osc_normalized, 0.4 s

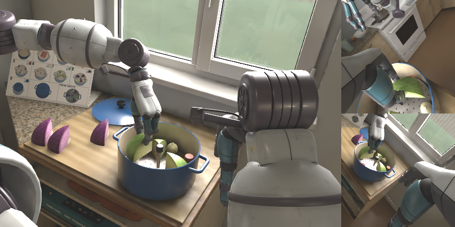R 450 -452 294, 0 0 -100, 92 39 1, 119, tips 21 -14 152, 30 130 154, 6 130 154. L 606 -157 181, 0 0 -100, 46 89 0, 10, tips 21 -36 153, 23 -77 155, 9 -56 78. Base. Camera -23 -551 672, 79 39 -48, 48 -87 9

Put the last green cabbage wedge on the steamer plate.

[0.000, 0.000, 0.000, 0.000, 0.000, 0.000, -1.00, 0.000, 0.000, 0.000, 0.000, 0.000, 0.000, 0.000, 0.000, 0.000, -0.002, 0.001, -0.321, 0.000, 0.000, 0.000, 1.00, 0.000, 0.000, 0.000, 0.000, 0.000, 0.000, 0.000, 0.000, 0.000, 0.000, 0.000, 0.000]
